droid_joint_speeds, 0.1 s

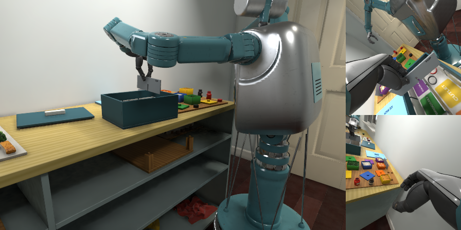R joints -3 147 -22 94 31 57 100, 499 -372 1042, -5 32 -95, 81 57 15, 48, tips 15 15 124, 21 78 126, 4 78 125. L joints 89 73 -61 86 127 -100 -79, 449 383 967, -1 -8 -100, 17 98 -8, 0, tips 16 -41 123, 24 -53 126, 7 -53 124. Torso joints 197. Base. Camera -266 1022 1068, 63 -73 -27, -75 -66 2

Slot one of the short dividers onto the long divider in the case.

[0.00, -0.01, 0.00, -0.01, 0.00, 0.00, 0.00, 0.50, 0.000, 0.000, 0.000, 0.000, 0.000, 0.000, 0.000, 0.000, 0.000, -0.06, 0.02, -0.01, 0.03, -0.01, 0.03, -0.09, 1.00, 0.000, 0.000, 0.000, 0.000, 0.000, 0.000, 0.000, 0.000, 0.000, 0.000, 0.000, 0.000, 0.00]
